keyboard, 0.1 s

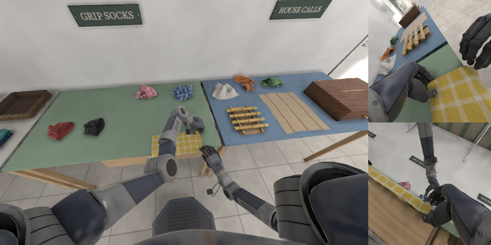R 110 690 307, -42 50 76, -24 -87 44, 36, tips 15 22 124, 21 72 126, 4 72 125, -12 73 121, -28 75 109. L 86 676 446, 3 100 1, -96 3 -28, 23, tips 16 -27 125, 21 -65 125, 4 -66 126, -12 -64 122, -28 -67 109. Base. Camera 1492, 0 79 61, 100 0 0

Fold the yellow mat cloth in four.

R> x1 L> a1 x9 thumb -1 -1 0 index 0 2 0 middle 0 2 0 ring 0 2 0 little 0 2 0
